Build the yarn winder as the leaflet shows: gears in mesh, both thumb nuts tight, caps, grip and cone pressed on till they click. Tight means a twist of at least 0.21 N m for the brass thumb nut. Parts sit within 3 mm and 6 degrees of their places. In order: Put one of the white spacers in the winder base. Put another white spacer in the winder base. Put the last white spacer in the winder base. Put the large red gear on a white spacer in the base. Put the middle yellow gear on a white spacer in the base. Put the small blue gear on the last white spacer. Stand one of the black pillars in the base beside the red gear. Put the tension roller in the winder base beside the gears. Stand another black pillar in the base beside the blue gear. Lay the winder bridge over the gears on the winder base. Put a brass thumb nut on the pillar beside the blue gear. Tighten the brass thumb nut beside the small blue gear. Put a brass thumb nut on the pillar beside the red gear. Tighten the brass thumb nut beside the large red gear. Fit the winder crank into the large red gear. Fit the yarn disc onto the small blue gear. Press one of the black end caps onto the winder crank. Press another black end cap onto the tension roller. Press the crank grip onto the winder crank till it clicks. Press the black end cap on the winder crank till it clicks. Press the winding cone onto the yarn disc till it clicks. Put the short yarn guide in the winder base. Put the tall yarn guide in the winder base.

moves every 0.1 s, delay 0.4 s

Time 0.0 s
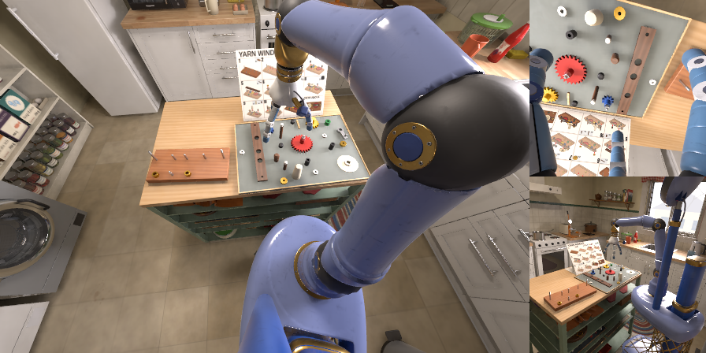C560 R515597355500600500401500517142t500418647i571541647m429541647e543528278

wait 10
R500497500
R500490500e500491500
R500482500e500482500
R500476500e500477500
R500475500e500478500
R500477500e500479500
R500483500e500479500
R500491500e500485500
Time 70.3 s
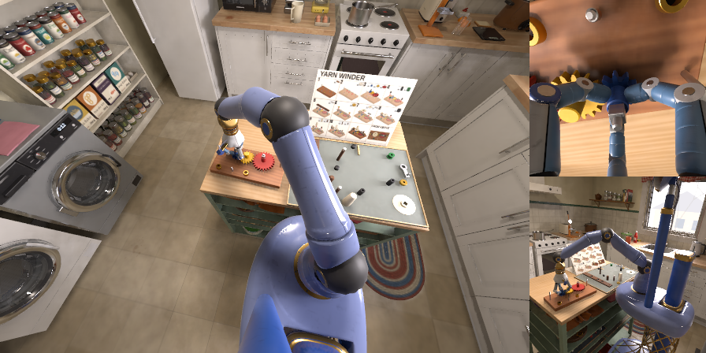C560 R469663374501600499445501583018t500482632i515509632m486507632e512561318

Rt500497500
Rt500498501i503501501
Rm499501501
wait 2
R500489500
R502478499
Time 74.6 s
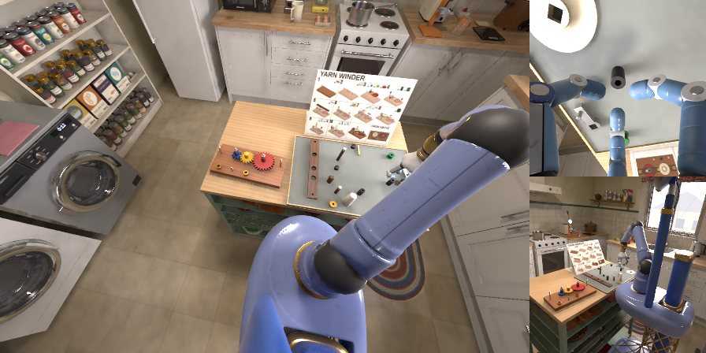C560 R640659343500600500442500582030t500477633i520511633m480511633e590551297

R499519500
R499521499
R500518500
R500513500
R500507500
hold
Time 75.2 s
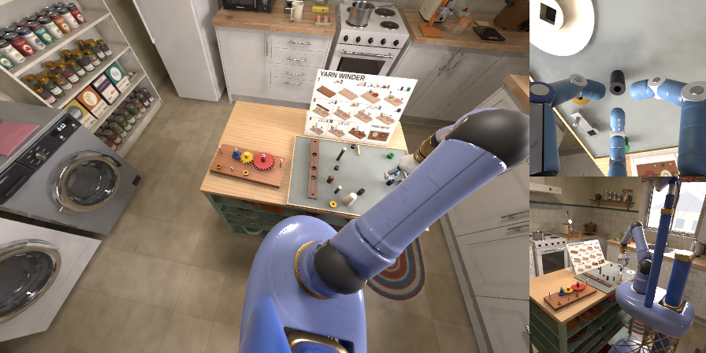C560 R639663343500600500442500582030t500477633i520511633m480511633e591552299

hold
Rt500504500i497499500m503499500
Rt500506500i495498500m505497500
hold
Rt500504500i495497500m505497500
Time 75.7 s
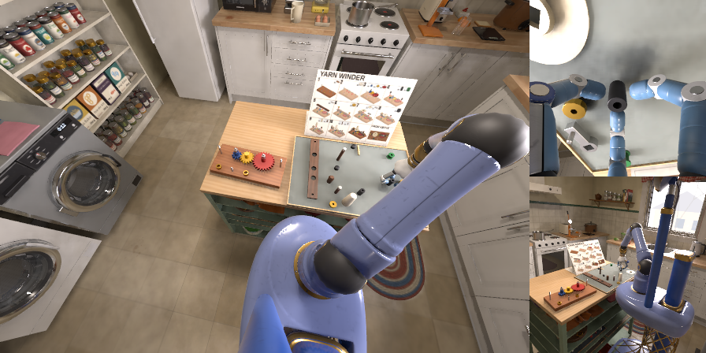C560 R639670343500600500442500582030t500477633i520511633m480511633e593555300

Rt500504500i496497500m505497500
Ri496497500m505497500
Rt500502498i495497497m505497497
Rt500509493i486492489m514492488
Rt500515488i479488480m521488480
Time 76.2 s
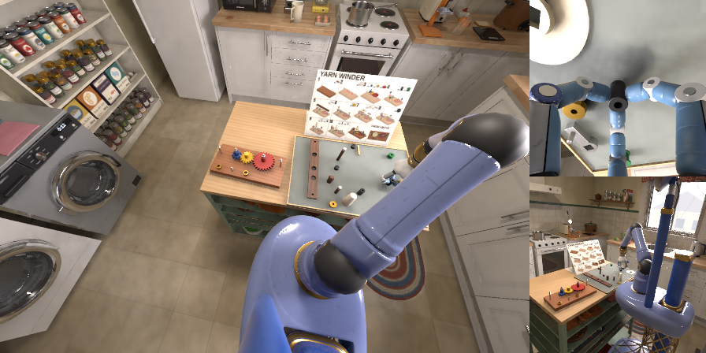C560 R639670343500600500442500582017t500483633i515509633m486508633e593555300

Rt500516488i478488479m522488479
Rt500516488
hold
hold
R498490500
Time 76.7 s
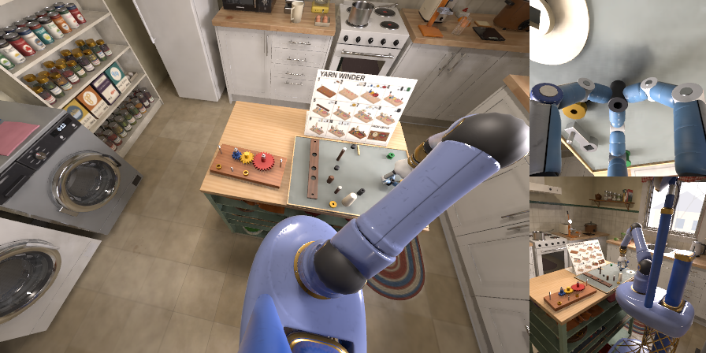C560 R639670343500600500442500582014t500485632i514507632m488507632e593555300

R493481501500499500500
R477474504500498500500
R460473507500497500500
R447476509500497500500
R440482510500497500500
R437487510499496501500
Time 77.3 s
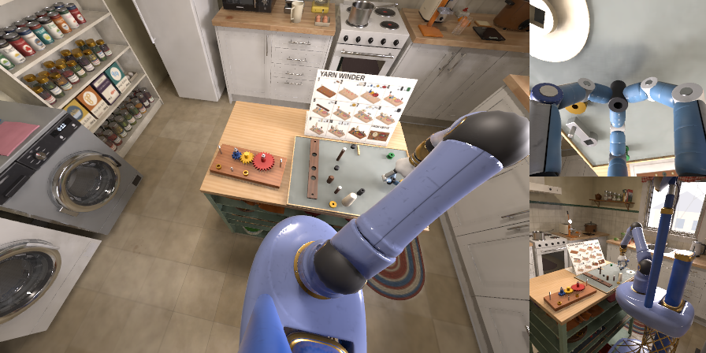C560 R639667343500600500442500582014t500485632i514508632m488507632e591553299

R437489510499496501500
R436490510499496501500
R435490510500496501500
R436490511500496501500
R437490511500496501500
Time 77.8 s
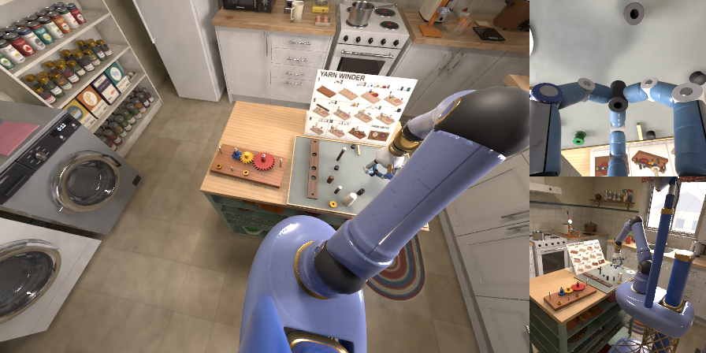C560 R612655347501600500437500578014t500485632i514508632m488507632e575540296

R437491511499496501500
R436491510499496501500
R435490510500495501500
R436490510500495501500
R437490510500496501500
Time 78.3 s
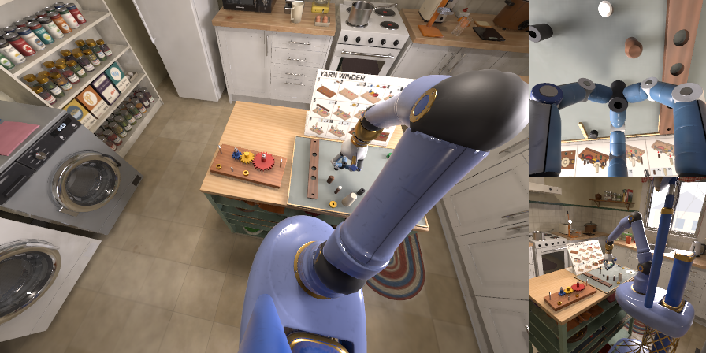C560 R582651352500600500433500574014t500485632i514508632m488507632e560534293

R437491511500496500500
R439494510500496500500
R444497509500497501500
R459501507500498501500
R473505505500498501500
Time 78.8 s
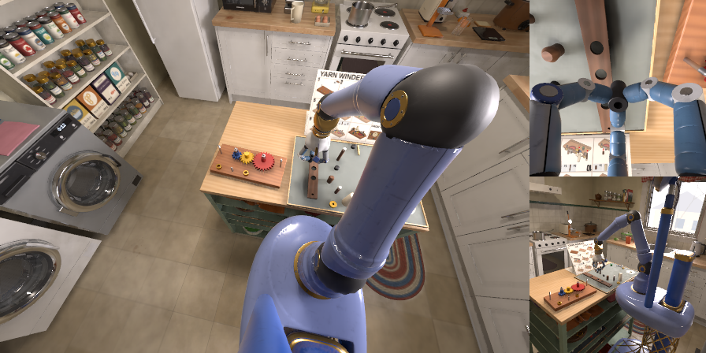C560 R545645357500600500427500568014t500485632i514508632m488507632e549533292

R487504502
R496502501
hold
hold
R501508500
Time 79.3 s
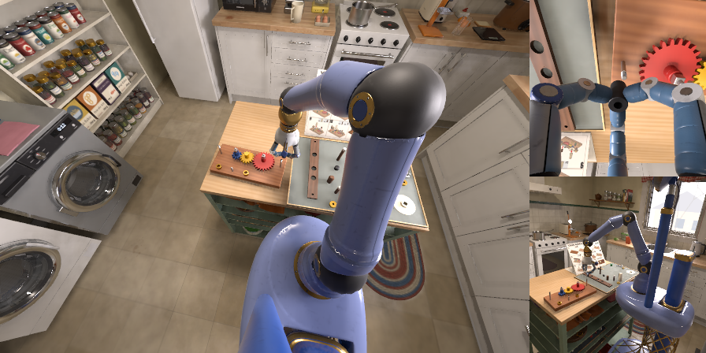C560 R521644361501600499423501564014t500485632i514508632m488507632e541535297

R501515500499500500500
R500515500
R500511500
R500506500
hold
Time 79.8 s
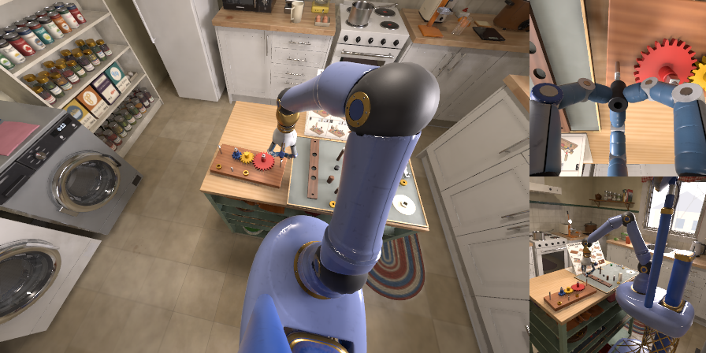C560 R519646361500600500423500564014t500485632i514507632m488507632e541536299

R500500500
hold
R500501500
R500507500
R500515500
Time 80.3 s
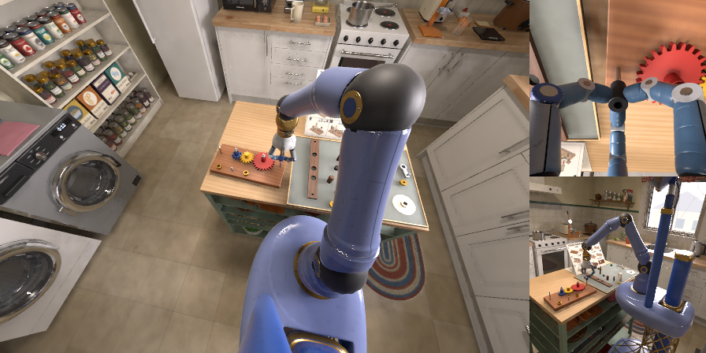C560 R519651361500600499423501564014t500485632i514507632m488507632e541538302

R500523500
R500527500
R500524500
R500517500
R501509500
Rt500512491i482490486m517490486
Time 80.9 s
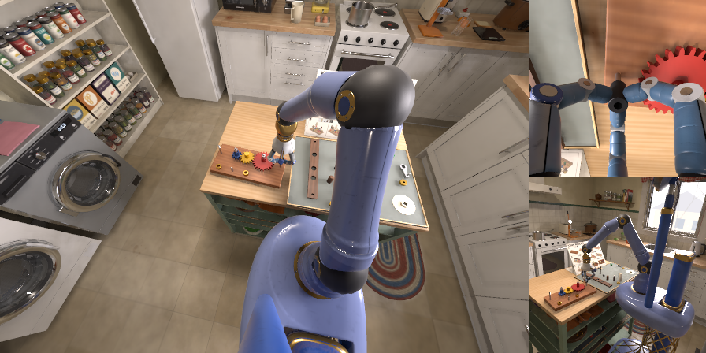C560 R519657361500600499423501564014t500485632i514507632m488507632e540540305

R500500500t500504497i493496496m507496496
Rt500499500i500500501m500500501
Rt500499500i501501500m499501500
Rt500498500i502501500m498501500
Rt500498500i502501499m498502499
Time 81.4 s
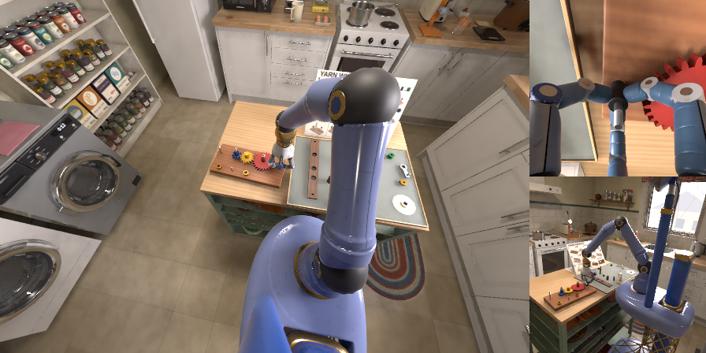C560 R519665361500600499423501564014t500485632i514507632m488507632e539543309

Rt500495500i504503500m494504500
Ri504503500
Ri502502500m496502500
hold
hold
hold
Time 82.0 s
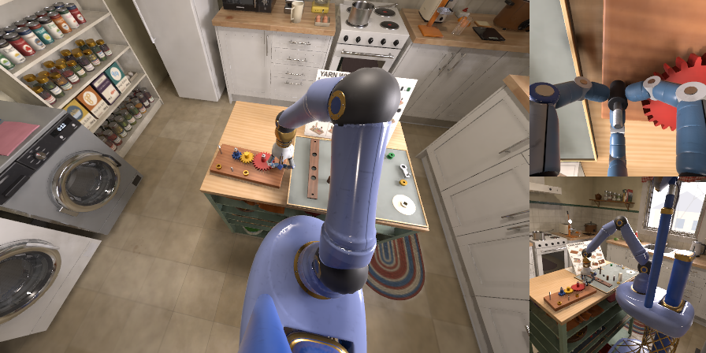C560 R519665361500600499423501564021t500481632i517509632m485509632e539543309

hold
R500492500
R500484500
R500474500
R500468500
R500472499
R500480499
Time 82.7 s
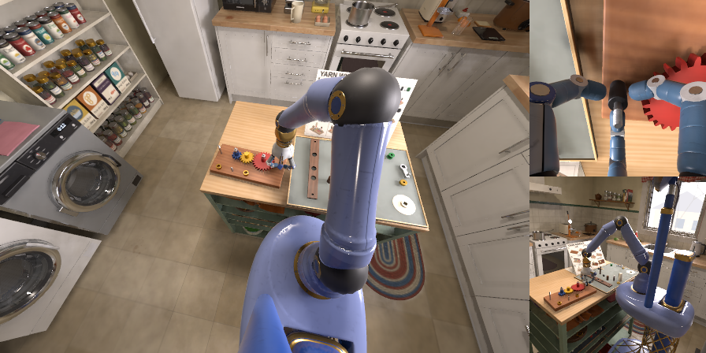C560 R519664361500600499423501564028t500478632i519511632m481511632e539542308

R500489500
hold
hold
hold
B500497500
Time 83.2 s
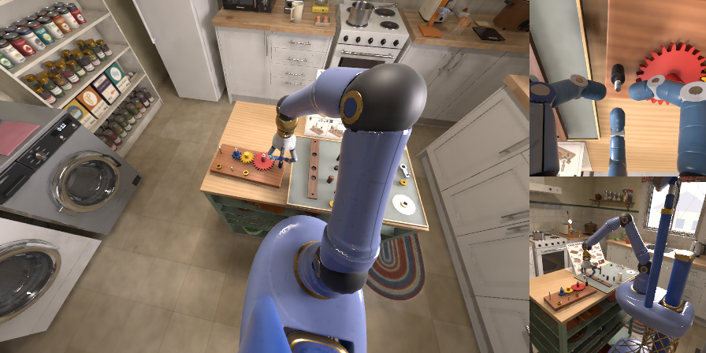C560 R519651361500600499423501564028t500478632i519511632m481511632e541537301

B500488500
B500476501
B500464501
B499455501
B499449501
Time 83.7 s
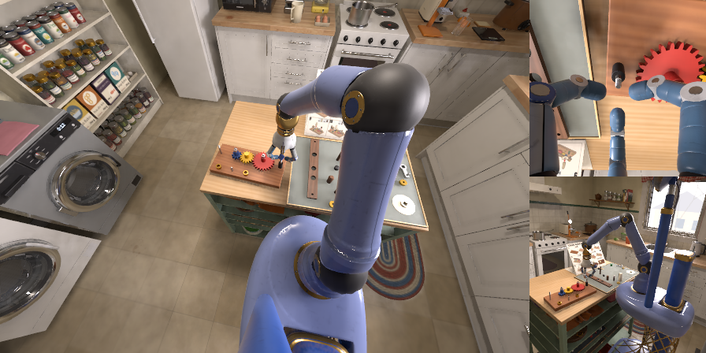C560 R519650361500600499423501564028t500478632i519511632m481511632e541537301

B499447501
B500449500
B500455500
B500464501
B499476501
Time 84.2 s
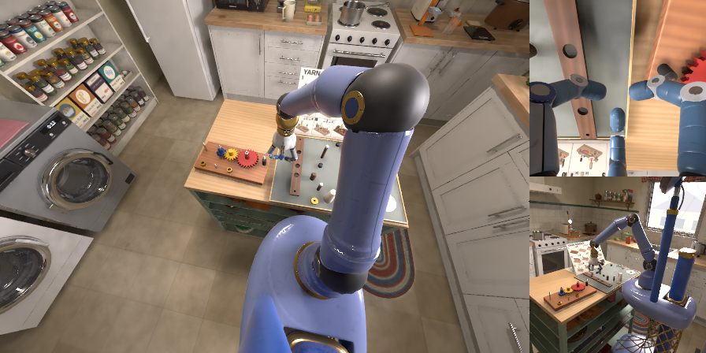C560 R519649361500600499423501564028t500478632i519511632m481511632e538537301

B499489500
hold
hold
hold
hold
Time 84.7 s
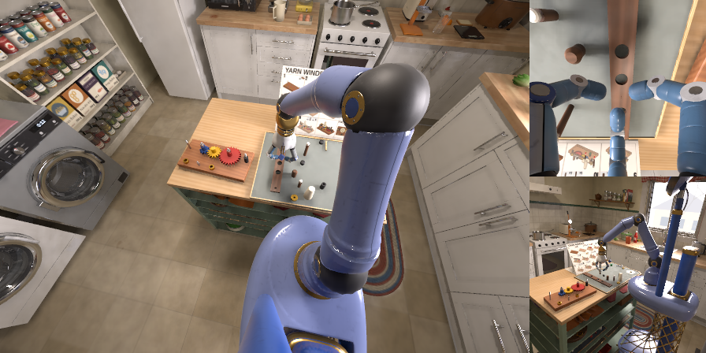C560 R519650361500600499423501564028t500478632i519511632m481511632e540537301

R506494501501500500500t500495500i504503500m496503500
R515489504501501500500
R533490508501502500500i504502500
R548496512501503500500
R557503515500503500500
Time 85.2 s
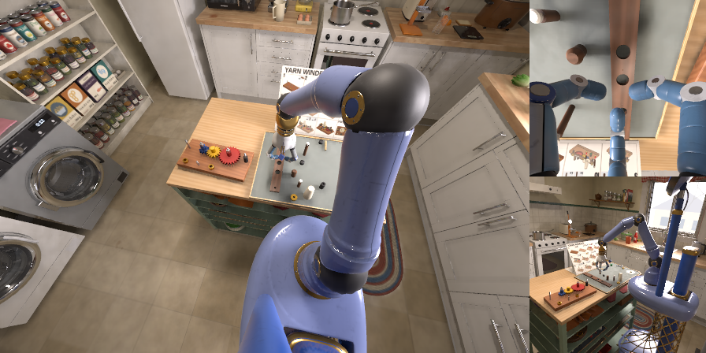C560 R519649361500600499423501564028t500478632i519511632m481511632e541537301

R561507516500503500500
R562510516500503500500
R562510516500503499500
R562510516500504499500
R562511516501504499500
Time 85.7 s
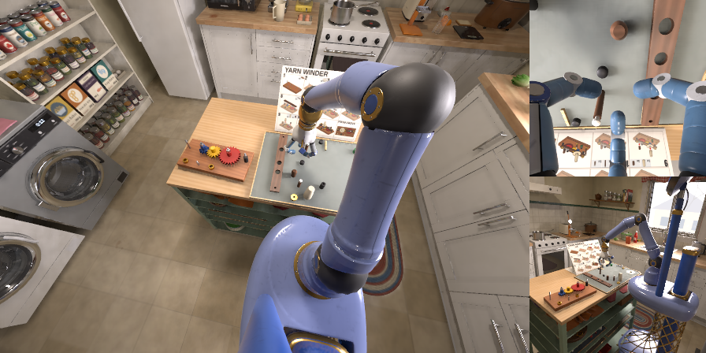C560 R537647366500600500425500566038t500473632i523513633m477514632e547537300

R563511516501503500500
R563511516500503500500
R562511517500504499500
R560511516501504499500
R558513515501503499500
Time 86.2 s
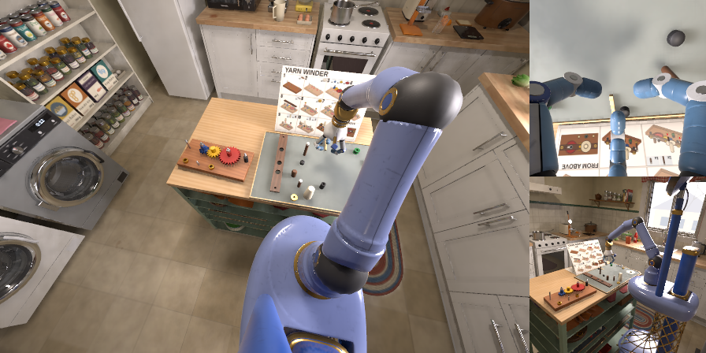C560 R573653376500600500430500571038t500473632i523513633m477514633e561544308

R553515514501503499500
R539515511
R524513507
R510507503
hold
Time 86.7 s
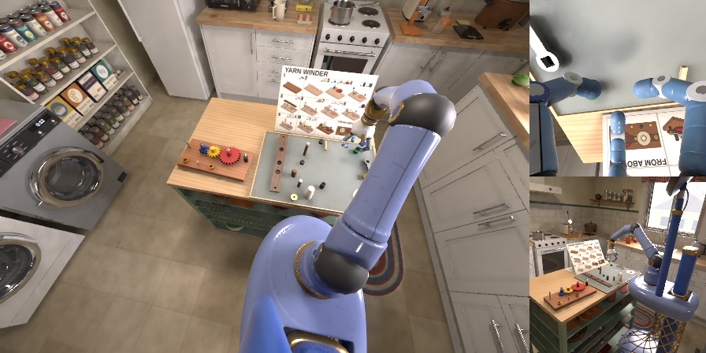C560 R604659384499600499434500575038t500473632i523513633m477514633e576558316

hold
R500500500500501500500
R500500500
hold
R499500500
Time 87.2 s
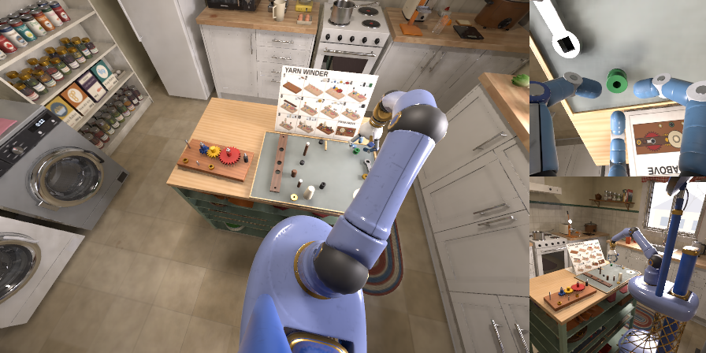C560 R613663387500600500435500576038t500473632i523513633m477514633e582567320

R500506500
R501512499
R501518499
R501521499
R500520500
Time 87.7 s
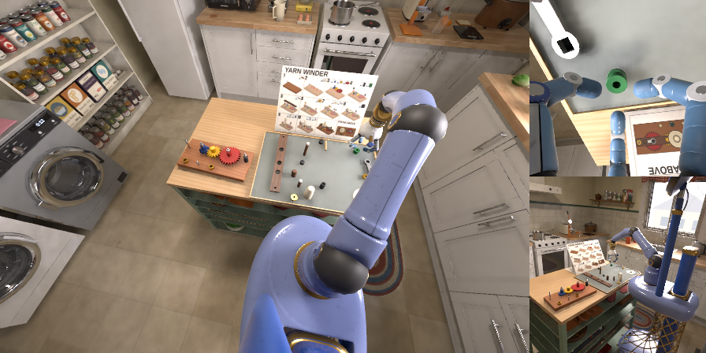C560 R613664387500600500436500577038t500473632i523513633m477514633e582567320

R500514500
R500507500
hold
hold
R500499500t500504500i498499500m502499500
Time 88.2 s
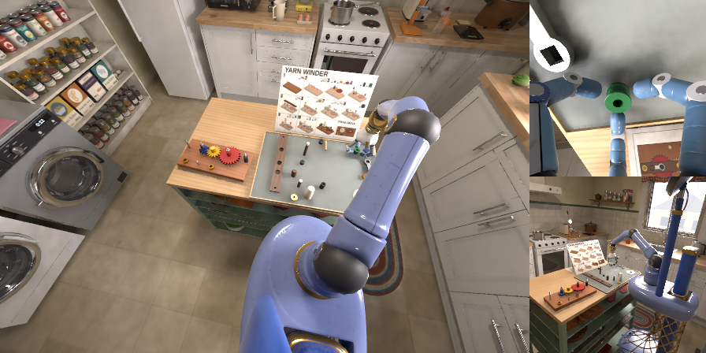C560 R614673386500600500436500577038t500473632i523513633m477514633e583571322

Rt500506500i496498500m504497500
hold
Rt500504500i496498500m504497500
Ri496498500m504498500
Rt500503500i496498500m504498500
Rt500503500i496497500m504498500
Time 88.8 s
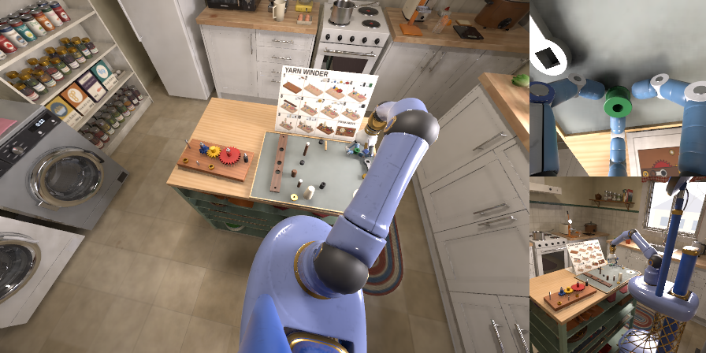C560 R614674386500600500436500577032t500477632i521512632m479512632e583572322

Rt500503500i496497500m504498500
Rt500499500i500499500m501500500
Rt500506496i491495494m509495494
Rt500513491i482490486m517490486
Rt500518487i477487479m523487479
